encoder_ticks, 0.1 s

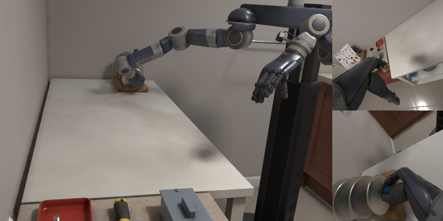R joints 74 80 -122 37 61 -94 -130, 188 -771 71, -42 -85 -31, -69 53 -49, 18, tips 14 25 124, 24 54 125, 5 63 125, -10 43 56, -22 42 51. L joints 56 79 -62 117 69 -91 34, 455 182 237, 0 1 -100, -95 30 0, 96, tips 15 12 123, 21 -106 124, 4 -106 125, -13 -107 122, -28 -104 102. Torso joints 583. Base. Camera 1423 698 487, -68 -67 -29, -71 70 7
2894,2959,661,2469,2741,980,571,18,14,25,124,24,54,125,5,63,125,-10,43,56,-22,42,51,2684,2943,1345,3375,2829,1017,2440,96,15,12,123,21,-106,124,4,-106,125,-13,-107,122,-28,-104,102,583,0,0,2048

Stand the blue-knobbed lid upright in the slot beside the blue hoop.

2893,2959,662,2468,2741,980,571,22,14,23,124,24,57,125,5,66,125,-11,42,56,-21,42,51,2684,2943,1345,3375,2829,1017,2440,96,15,12,123,21,-106,124,4,-106,125,-13,-107,122,-28,-104,102,583,0,0,2048
